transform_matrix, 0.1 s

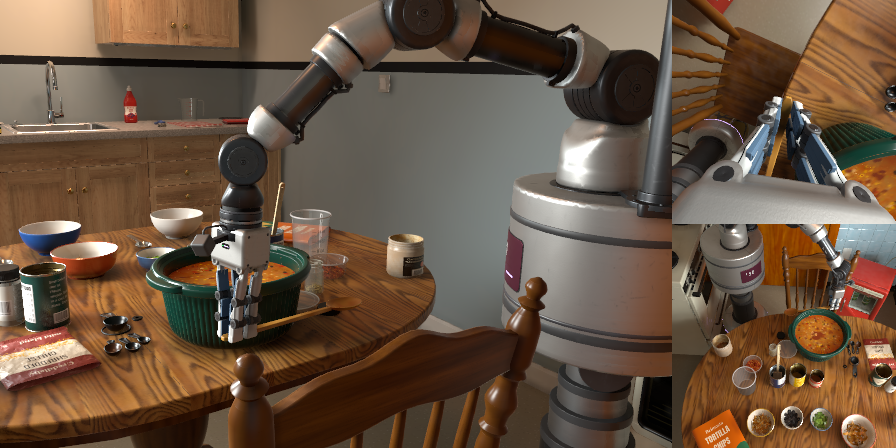R 592 229 96, 3 5 -100, 82 -57 0, 15. Camera 292 1090 483, 16 -96 -24, -98 -17 2
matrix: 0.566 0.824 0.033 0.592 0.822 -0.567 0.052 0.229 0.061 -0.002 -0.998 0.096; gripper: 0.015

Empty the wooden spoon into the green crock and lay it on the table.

matrix: 0.567 0.824 0.014 0.596 0.824 -0.567 0.012 0.227 0.018 0.005 -1.000 0.058; gripper: 0.000
